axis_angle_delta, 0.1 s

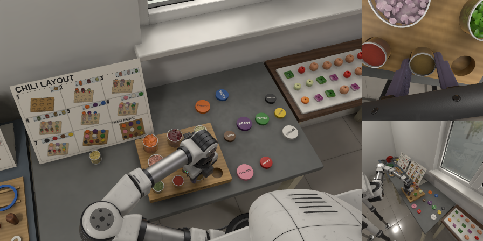R 549 -6 49, 0 0 -100, 38 -93 0, 36. Base. Camera 109 241 1165, 50 -20 -84, -33 -94 3

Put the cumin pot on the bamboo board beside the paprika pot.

position: 0.0 0.0 0.0; gripper: 5.1
base: 0.0 0.0 0.0
